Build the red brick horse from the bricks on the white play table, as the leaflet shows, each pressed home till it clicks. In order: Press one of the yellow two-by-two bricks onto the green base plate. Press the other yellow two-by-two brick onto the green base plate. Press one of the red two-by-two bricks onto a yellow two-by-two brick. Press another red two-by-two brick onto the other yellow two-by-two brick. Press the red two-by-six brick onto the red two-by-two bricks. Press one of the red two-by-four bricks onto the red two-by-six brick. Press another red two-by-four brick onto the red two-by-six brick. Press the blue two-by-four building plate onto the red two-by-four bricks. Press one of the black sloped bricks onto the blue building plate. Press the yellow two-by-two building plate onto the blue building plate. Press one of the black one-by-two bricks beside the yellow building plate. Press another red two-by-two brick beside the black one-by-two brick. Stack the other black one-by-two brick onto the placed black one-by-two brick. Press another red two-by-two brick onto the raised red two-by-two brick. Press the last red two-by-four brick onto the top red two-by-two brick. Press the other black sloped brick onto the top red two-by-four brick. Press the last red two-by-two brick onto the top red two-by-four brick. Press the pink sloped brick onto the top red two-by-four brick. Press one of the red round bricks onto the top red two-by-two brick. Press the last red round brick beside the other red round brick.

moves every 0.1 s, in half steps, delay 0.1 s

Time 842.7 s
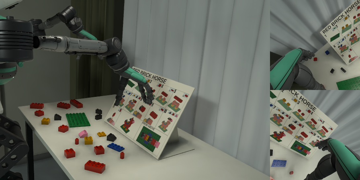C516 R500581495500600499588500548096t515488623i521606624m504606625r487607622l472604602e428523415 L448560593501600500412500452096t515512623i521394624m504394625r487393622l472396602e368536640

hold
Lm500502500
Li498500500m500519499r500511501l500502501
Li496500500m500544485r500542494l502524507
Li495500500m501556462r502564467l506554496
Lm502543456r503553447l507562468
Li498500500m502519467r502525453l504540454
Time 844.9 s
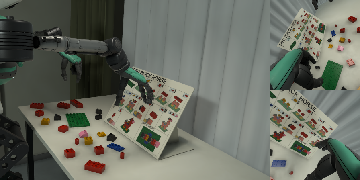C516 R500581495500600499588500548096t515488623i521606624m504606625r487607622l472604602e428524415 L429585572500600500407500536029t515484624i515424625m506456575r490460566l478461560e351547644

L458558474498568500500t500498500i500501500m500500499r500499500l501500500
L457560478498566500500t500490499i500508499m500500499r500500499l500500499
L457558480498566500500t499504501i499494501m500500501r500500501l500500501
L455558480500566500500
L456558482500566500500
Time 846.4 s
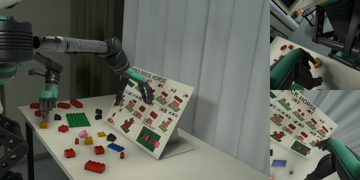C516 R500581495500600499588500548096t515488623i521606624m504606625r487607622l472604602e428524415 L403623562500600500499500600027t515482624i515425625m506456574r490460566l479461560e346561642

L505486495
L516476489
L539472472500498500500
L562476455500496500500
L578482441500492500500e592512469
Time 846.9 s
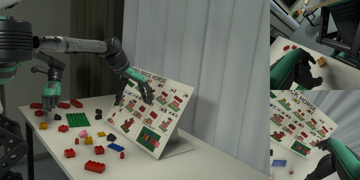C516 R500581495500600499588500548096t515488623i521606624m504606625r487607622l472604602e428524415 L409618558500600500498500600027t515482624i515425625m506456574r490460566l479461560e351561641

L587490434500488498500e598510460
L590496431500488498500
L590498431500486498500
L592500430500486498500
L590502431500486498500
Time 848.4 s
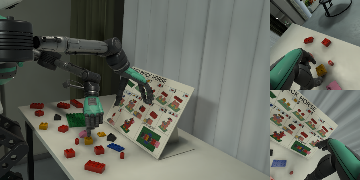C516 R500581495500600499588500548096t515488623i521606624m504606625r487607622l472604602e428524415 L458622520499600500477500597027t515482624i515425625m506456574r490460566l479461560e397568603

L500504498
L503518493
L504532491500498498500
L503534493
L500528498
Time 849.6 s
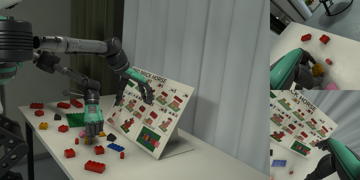C516 R500581495500600499588500548096t515488623i521606624m504606625r487607622l472604602e428524415 L459630519500600500476500597027t515482624i515425625m506456574r490460566l479461560e396571600

L500510500
L500510500
L498508500
L498500500
Li500499500
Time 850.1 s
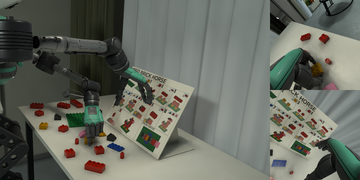C516 R500581495500600499588500548096t515488623i521606624m504606625r487607622l472604602e428524415 L459631519500600500476501597027t515482624i515425625m506456574r490460566l479461560e396572600

hold
hold
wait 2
L498492502t500495500i500504500
L498486502
Li500504500
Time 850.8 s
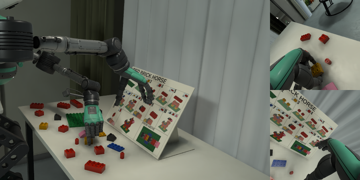C516 R500581495500600499588500548096t515488623i521606624m504606625r487607622l472604602e428524415 L459630519500600500476500597024t515480624i515426625m506456574r490460566l479461560e396572600

Lt500496500i500504500
Lt500496500i500504500
Li500504500
Lt500496500i500504500
Lt500498499i500503499
Lt501492498i501508498m500500498r500500498l500500498
Lt501486496i502514496m500500497r500500497l501500497
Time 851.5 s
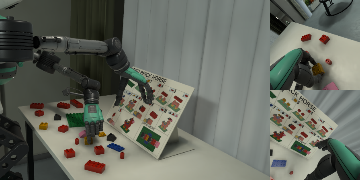C516 R500581495500600499588500548096t515488623i521606624m504606625r487607622l472604602e428524415 L459630519500600500476500597016t515475624i515432625m506456574r490460566l479461560e396571601

L498496500t501485496i502514496m500500497
L498482502m500500497r500500497l501499497
L496468509502498500500m500500497r500500497
L486454531500486500500m500500497l500500498
L476448554500470502500m500500497r500500497l500500498
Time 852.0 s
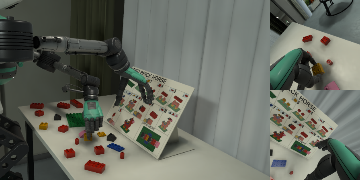C516 R500581495500600499588500548096t515488623i521606624m504606625r487607622l472604602e428524415 L458625520500600500474500597014t515474624i515432625m506456569r490460561l479460555e396570602

L469460568500454502500
L467474570500444500500m500500497r500499497l500499498
L467486568498438500500
L468490566498438502500m500500497r500499498l500499498
L469494568498438502500
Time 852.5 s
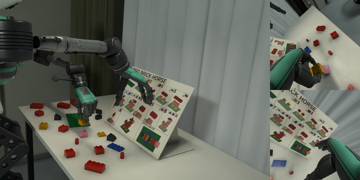C516 R500581495500600499588500548096t515488623i521606624m504606625r487607622l472604602e428524415 L450617539500600499433501574014t515474624i515432625m507456565r490459558l479459553e383567622

L469494569500438502500e443504540
L469496569500438502500m500499498r499499499l500499499e446504533
L469498568500436500500e446508525
L469500568500436500500
L469502569500438502500t502486497r500499499
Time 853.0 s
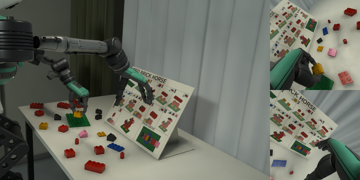C516 R500581495500600499588500548096t515488623i521606624m504606625r487607622l472604602e428524415 L442616557501600498403501524015t515474624i515432625m507455562r490458557l478458551e367568632

L469504569500438502500
L472506571500440500500
L473512571500450500500
L477516566500464502500e462494516
L486518550500480502500e474490511
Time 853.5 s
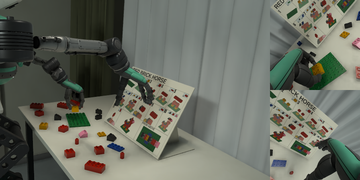C516 R500581495500600499588500548096t515488623i521606624m504606625r487607622l472604602e428524415 L433618578502600498404501471015t516474624i515432625m507455562r490457556l478458551e352570637

L496518531500492502500
L501512514
hold
L500500500502500500500
hold
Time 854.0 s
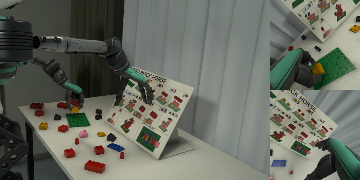C516 R500581495500600499588500548096t515488623i521606624m504606625r487607622l472604602e428524415 L433620582502600498405501467015t516474624i515432625m507455562r490457556l478458551e350569638

hold
L504524507502502502500
L509546514503502504500
L507538515
L504516509
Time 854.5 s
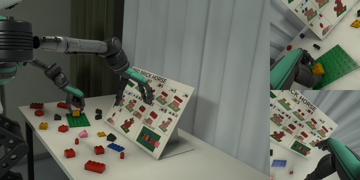C516 R500581495500600499588500548096t515488623i521606624m504606625r487607622l472604602e428524415 L434626584500600500405500468015t516474624i515432625m507455562r490457556l478458551e350571637

L501508504
L500506502
hold
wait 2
L500508500t501479493i503520494m500500501
L500512500t501477492i503521493
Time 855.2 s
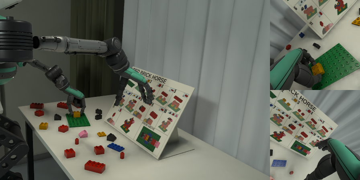C516 R500581495500600499588500548096t515488623i521606624m504606625r487607622l472604602e428524415 L434628585500600500405500468015t516474624i515433625m507455562r490457556l478458551e349571637

L498518500
L498524500i503521493
hold
L498518500t502477493i503521493
hold
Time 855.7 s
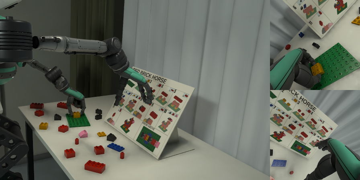C516 R500581495500600499588500548096t515488623i521606624m504606625r487607622l472604602e428524415 L434629585501600500405501468014t515474623i515433624m507455563r490457556l478458551e349572637

hold
L498508500t502483496i503516496
L498502498t501494499i501506499
L498502498t500501500i500499500
L500502498t500501500
Lt500502500i500499500
